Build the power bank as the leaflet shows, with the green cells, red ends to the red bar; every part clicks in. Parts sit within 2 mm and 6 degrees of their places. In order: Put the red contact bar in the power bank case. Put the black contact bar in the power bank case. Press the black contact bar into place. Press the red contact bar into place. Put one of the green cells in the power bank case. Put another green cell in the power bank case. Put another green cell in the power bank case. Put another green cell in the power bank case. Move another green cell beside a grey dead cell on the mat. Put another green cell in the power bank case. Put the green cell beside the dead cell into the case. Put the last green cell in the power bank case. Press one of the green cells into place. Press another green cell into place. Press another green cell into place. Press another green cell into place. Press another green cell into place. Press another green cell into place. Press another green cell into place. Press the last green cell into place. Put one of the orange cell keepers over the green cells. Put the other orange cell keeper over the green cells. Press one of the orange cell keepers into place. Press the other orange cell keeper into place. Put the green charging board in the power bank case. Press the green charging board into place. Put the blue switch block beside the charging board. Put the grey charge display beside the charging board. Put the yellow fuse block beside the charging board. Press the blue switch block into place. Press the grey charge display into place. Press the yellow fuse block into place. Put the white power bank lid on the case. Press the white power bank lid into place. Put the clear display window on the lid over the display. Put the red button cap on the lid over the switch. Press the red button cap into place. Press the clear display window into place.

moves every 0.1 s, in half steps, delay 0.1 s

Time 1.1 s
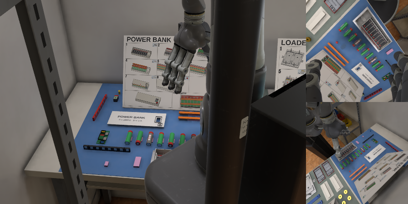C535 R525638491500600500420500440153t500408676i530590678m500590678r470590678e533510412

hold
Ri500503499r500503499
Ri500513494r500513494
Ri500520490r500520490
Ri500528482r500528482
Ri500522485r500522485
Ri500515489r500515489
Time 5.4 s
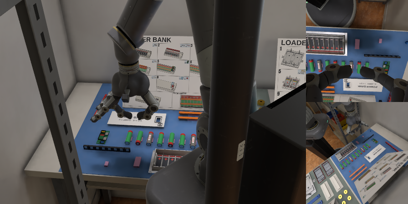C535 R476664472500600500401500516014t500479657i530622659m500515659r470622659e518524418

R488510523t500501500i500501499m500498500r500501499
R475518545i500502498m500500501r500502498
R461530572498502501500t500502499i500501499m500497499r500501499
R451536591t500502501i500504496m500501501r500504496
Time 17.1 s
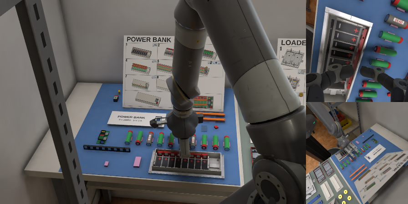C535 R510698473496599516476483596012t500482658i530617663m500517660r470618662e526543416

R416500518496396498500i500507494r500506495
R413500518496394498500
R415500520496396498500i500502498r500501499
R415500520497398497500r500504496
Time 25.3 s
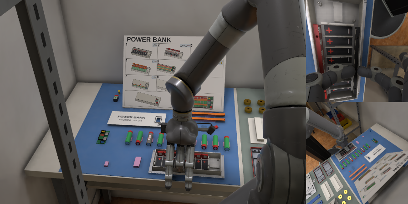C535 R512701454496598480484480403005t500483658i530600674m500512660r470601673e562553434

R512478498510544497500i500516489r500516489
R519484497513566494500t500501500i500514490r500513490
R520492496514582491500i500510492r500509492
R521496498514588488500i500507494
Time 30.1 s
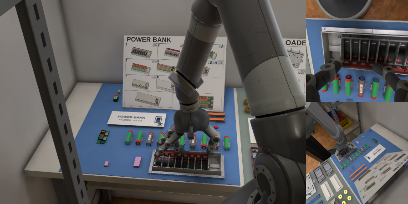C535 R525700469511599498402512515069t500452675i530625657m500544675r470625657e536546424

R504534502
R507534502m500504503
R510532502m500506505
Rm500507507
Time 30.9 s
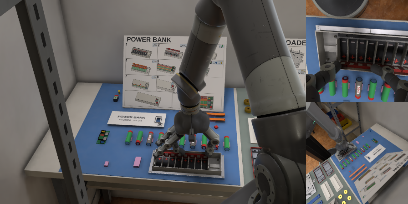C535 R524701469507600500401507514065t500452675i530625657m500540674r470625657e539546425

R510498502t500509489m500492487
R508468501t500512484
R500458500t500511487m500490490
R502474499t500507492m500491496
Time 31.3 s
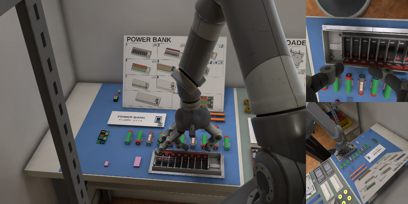C535 R525696469511599498402511516045t500464661i530625657m500532661r470624657e538543422

R522494513500500503500t500504497m500490499
R544502528502500512500t500502500m500489500
R566506538503500519500t500502501m500495500e564504517
R580508545502500521500t500505502m500496500e568508519
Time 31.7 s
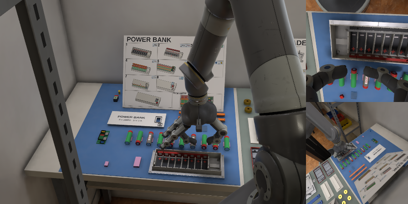C535 R534695475503600499401504515030t500469657i530625657m500521660r470624657e547543424

R580508548504500520500t500506501m500498500e574512519
R578508546504500520500e582516520
R569508541504500520500t500505500e585520517
R557510533503500516500t500504500e578524512
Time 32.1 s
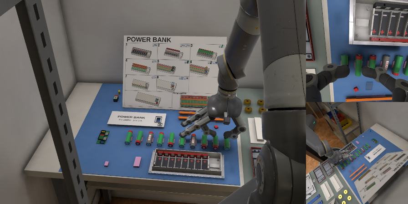C535 R550697485488599502402488515022t500474658i530625657m500519660r470624657e564547428

R536514522503500510500t500504500e556522510
R519516510502502506500t500500499i500498501m500497499
R507510505t500502500i500499500m500499500
R501504502500500500500t500501499i500499501m500498499
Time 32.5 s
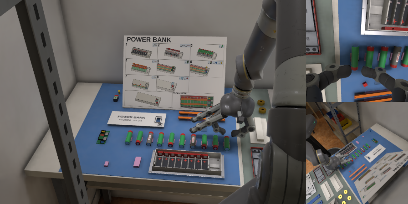C535 R556700488483598503403482516018t500477658i530623658m500518660r470624657e572551430

Rt500502500i500502499m500501500
hold
R499502498
R498512494
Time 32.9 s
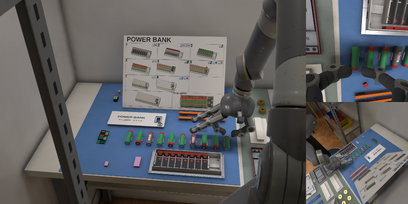C535 R556700488483598503403483515017t500478658i530625657m500518660r470624657e572551430

R497524490
R497528490
R498526491
R498522494
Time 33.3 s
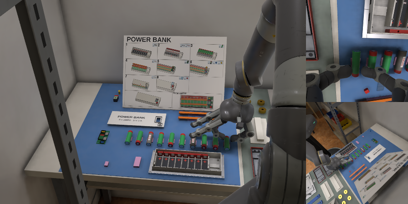C535 R555706486483598503403483515017t500478658i530625657m500519660r470624657e573553432

R499516498
R500510500
hold
hold
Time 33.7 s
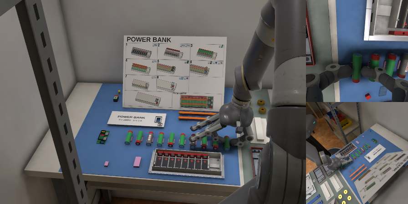C535 R555708486483598503403483515017t500478658i530625657m500519660r470624657e573555434

hold
Rt500505500m500495500
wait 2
Rt500499500m500499500
Rt500501499i500498502m500497498r500498501
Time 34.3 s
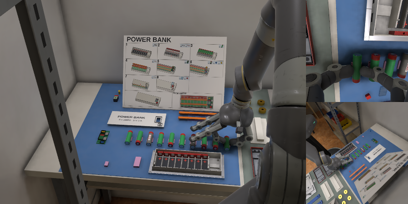C535 R555708486483598503403483515011t500482658i530625657m500516661r470624657e573555434

Ri500495505r500495504
Ri500493506m500496498r500494505
Rt500502499i500493505r500492506
Ri500494504r500492506
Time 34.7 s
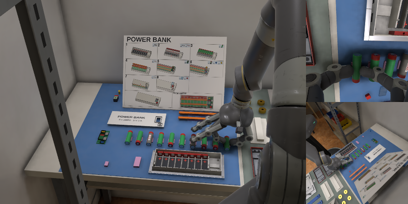C535 R555708486483598503403483515011t500481658i530620661m500516660r470620661e573555434

Ri500494504r500492505
Ri500492505r500493505
R500494500
R500484500
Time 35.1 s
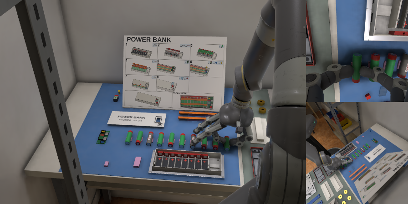C535 R555708486483598503403483515011t500481658i530611667m500515660r470610668e573555433

R493470498
R479454494
R454454486500500503500
R424472475500500506500
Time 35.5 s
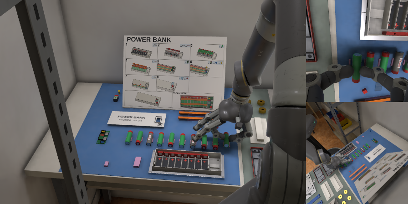C535 R552700485483598503403482515011t500481658i530609669m500515660r470608669e570548429

R403488469501500507500
R396496467
R396498467501500504500
R394500467501500507500
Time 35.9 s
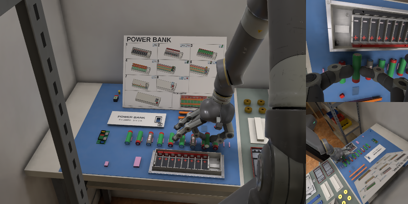C535 R530698478479598504404478515011t500481658i530609669m500515660r470608669e561546427

R396500467501500507500
R396500467501500507500
R400500469501498507500
R414502473501498507500
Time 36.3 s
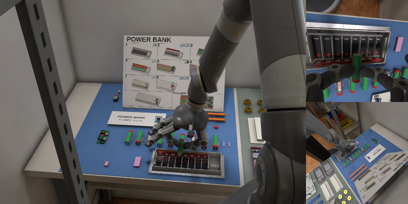C535 R507698471474596504405474515011t500481658i530609669m500515660r470608669e552546427

R435506479
R459510485500500503500
R478514492
R493516498
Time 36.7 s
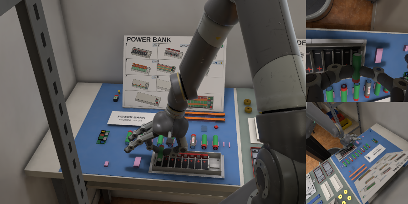C535 R494699466472596504405471515011t500481658i530608669m500515660r470608669e546547428

R500518500
R501516502501500502500
R500512500
R500506494
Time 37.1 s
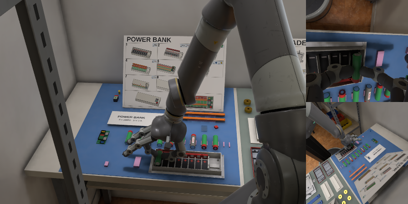C535 R494703467471596505406471515011t500481658i530608669m500515660r470608669e547550431

R499502493
hold
hold
hold
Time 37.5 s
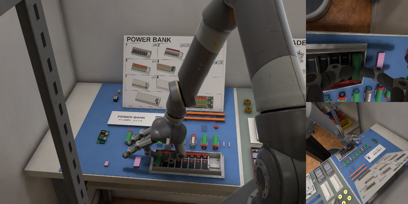C535 R494704466471596505406470515011t500481658i530608669m500515660r470608669e547550431

Rt500501499m500498499
R502498499502500499500t500501500m500499500
R502488499t500499500m500501500
R504474502500500500500t500497500m500503500
R523470512497500500500i500503498r500503498
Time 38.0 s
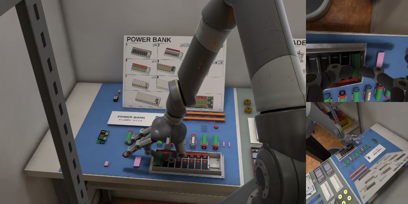C535 R495700466471596505405471514014t500480658i530609669m500517660r470608669e547548428

R551476523497500497500t500498500i500509494m500503500r500509493e520484486
R578488536499500496500i500512492r500512491
R593496545499500493500i500511492r500512491
R604500549499500493500i500508494r500508494
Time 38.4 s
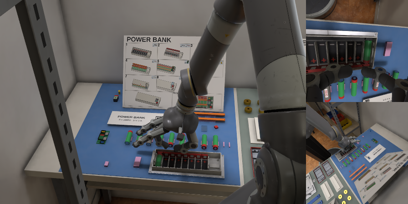C535 R510698473475597504405474515017t500479658i530619661m500519660r470619661e553546427

R604500549499500493500i500505496r500505496
R602500547499500493500
R600500547498500491500
R590502542r500501499
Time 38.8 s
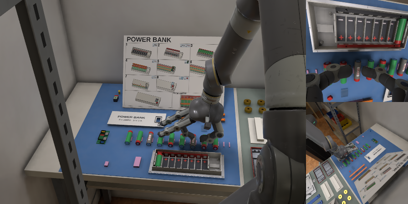C535 R533698484480598503403479515017t500478658i530625657m500519660r470624658e563548429

R577504535499500496500
R552510524500500494500
R527514514
R508510504
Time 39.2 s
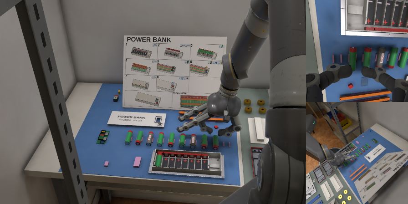C535 R545700489482598503403482515018t500478658i530624657m500519660r470624657e567551431

R504502502
hold
hold
R497500500
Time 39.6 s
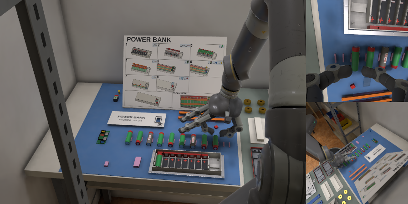C535 R546700489483598503403482515018t500478658i530624657m500519660r470625657e567551431

hold
hold
R497500500
hold
hold
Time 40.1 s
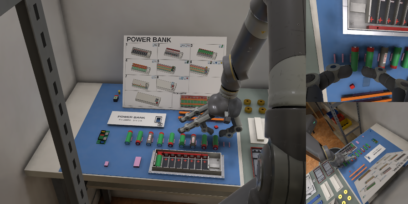C535 R545700489483598503403482515018t500478658i530624657m500519660r470625657e567551432

hold
R499518493
R498536486
R498538488
R499528496
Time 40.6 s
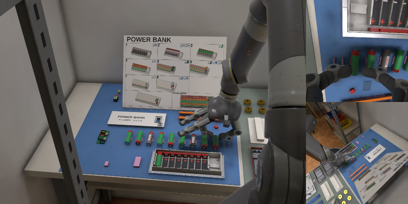C535 R545705488483598503403482515018t500478658i530624657m500519660r470625657e568554434

R500514497
hold
hold
hold
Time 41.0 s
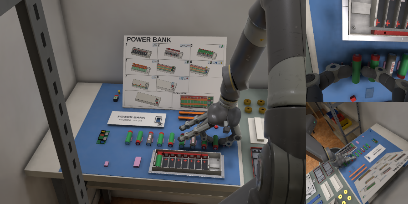C535 R545708487483598503403482515018t500478658i530624657m500519660r470625657e568555435

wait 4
Rt500505500m500495500
hold
Rt500505500m500495500
Rt500499500m500498500
R500500500t500501498i500499501m500497498r500498502
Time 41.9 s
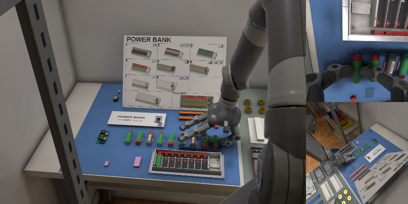C535 R545708487483598503403482515011t500482659i530624657m500516661r470625657e568555435

Ri500496504m500496498r500493506
Rt500503498i500494505
Ri500494505r500493506
Ri500495504r500494505
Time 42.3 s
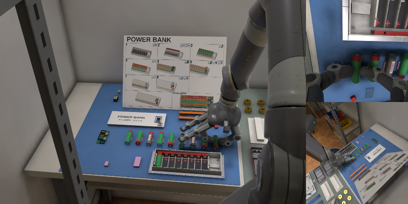C535 R545708487483598503403482515011t500481658i530620661m500515660r470619662e568555435

Ri500494504r500495504
Ri500495504r500499501
R500494500i500495503
R500482500i500495503r500501499
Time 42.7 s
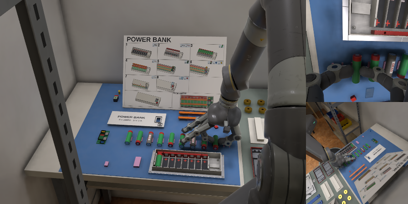C535 R545708487483598503403482515011t500481658i530614666m500515660r470615666e568555435

R497466497500510500500i500497502
R496452493500526500500i500497502
R493454485500550500500r500498501e463456463
R489474475498576501500e449462467
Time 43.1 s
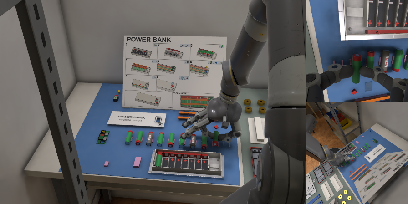C535 R544700486483598506406482529011t500481658i530610668m500515660r470615665e564547428

R485492470500590503500r500496502
R485498470501596502500r500496503
R485498470502592499500m500496498r500496503
R487500472502584499500
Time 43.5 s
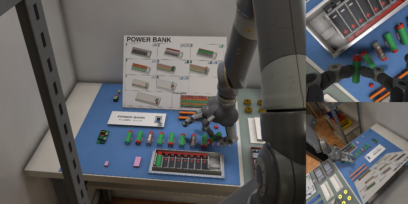C535 R542698480489598516447481583011t500481658i530609669m500515660r470611668e549542422

R487500475500580500500
R489500478500574500500
R489500481502568499500
R489500481502564499500
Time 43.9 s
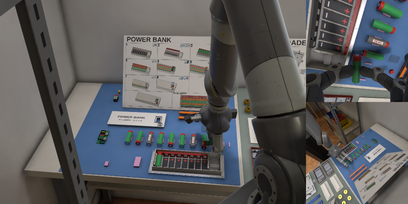C535 R539697475500598520503480598011t500481658i530609669m500515660r470608670e532541417

R489500481500564497500
R489502481500564497500
R487500482502564499500
R489500481502568499500
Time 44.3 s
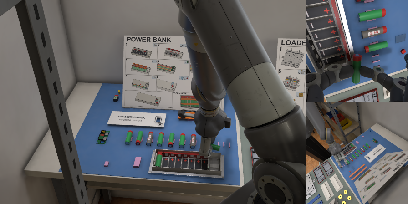C535 R537698470510598518550480584011t500481658i530608669m500515660r470608670e511546409

R489500481500572497500
R486502478499578498500
R485502476499586498500
R488502476500586497500
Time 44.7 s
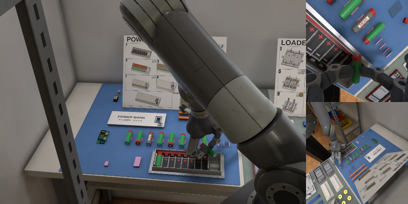C535 R535698465519598509589479541011t500481658i530608669m500515660r470608670e490558400

R488502479500580497500
R491506484499562498500e458552488
R498514491499538498500
R499518496500518500500
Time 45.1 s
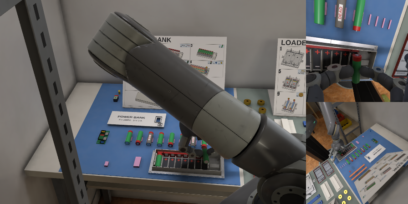C535 R532698461522597497597478490011t500481658i530608669m500515660r470608670e480569396

R499518498
R502518499
R500516500
R499510498
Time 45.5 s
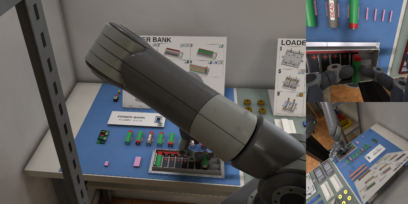C535 R532703461522597496596478485011t500481658i530608669m500515660r470608670e479572398

R499504493
hold
R500502497
R500506500
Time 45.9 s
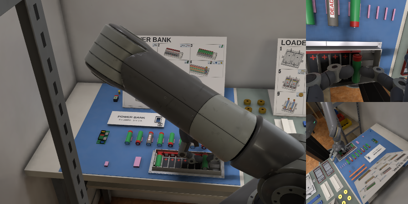C535 R532704460522598496596478485011t500481658i530608669m500515660r470608670e479572398

R500508500
R500506500
hold
hold
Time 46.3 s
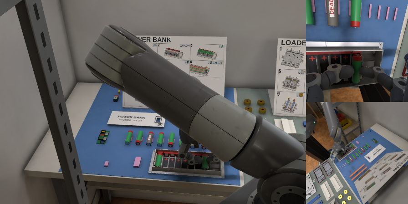C535 R532705460522598496596478485011t500481658i530608669m500515660r470608670e479573399

hold
Rt500502500r500500499
R501500502t500501500m500498499
R501498502497500500500t500499500m500501500r500501500
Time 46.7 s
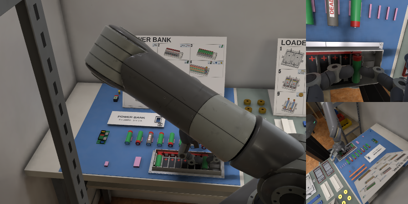C535 R532705460522598496596478486011t500481658i530608669m500515660r470608670e479573399

R500486500t500498499m500502500r500501500
R496474501502500499500t500497499m500504500
R476468512503500500500t500498500i500504498r500502498
R449468527t500499500i500510493r500509493
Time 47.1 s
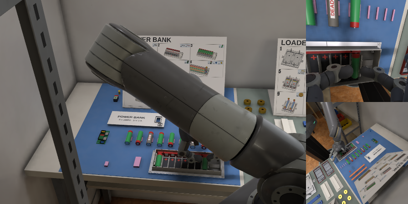C535 R531701460522597496596477486015t500479658i530609669m500517660r470608670e479570396

R422480545500500503500i500512491r500512491
R401494557r500512491
R394500561i500507494r500508494
R394500561500500503500i500505496r500504496
